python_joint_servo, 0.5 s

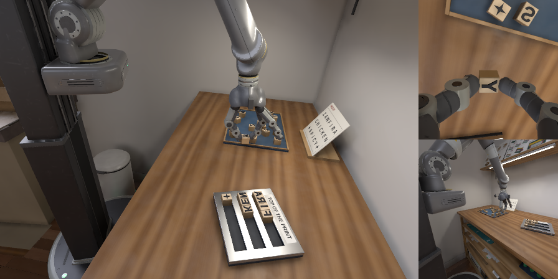R joints 12 38 -10 112 8 31 -32, 555 -176 93, 9 -1 -100, 98 -16 9, 22, tips 0 -23 176, 30 111 168, 0 23 178, -30 110 168. Torso joints 867. Base. Camera 282 -809 484, 19 83 -53, 98 -20 5
arm.servo_j([0.212, 0.661, -0.167, 1.950, 0.132, 0.541, -0.552])
arm.gripper.move(0.022)
arm.move_thumb(0.000, -0.023, 0.176)
arm.move_index(0.030, 0.111, 0.168)
arm.move_middle(0.000, 0.023, 0.178)
arm.move_ring(-0.030, 0.110, 0.168)
torso.move(0.867)
base.move(0.000, 0.000, 0.000)

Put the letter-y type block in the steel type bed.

arm.servo_j([0.559, 0.655, -0.088, 1.949, 0.108, 0.535, -0.872])
arm.gripper.move(0.007)
arm.move_thumb(0.000, -0.019, 0.175)
arm.move_index(0.030, 0.111, 0.167)
arm.move_middle(0.000, 0.018, 0.176)
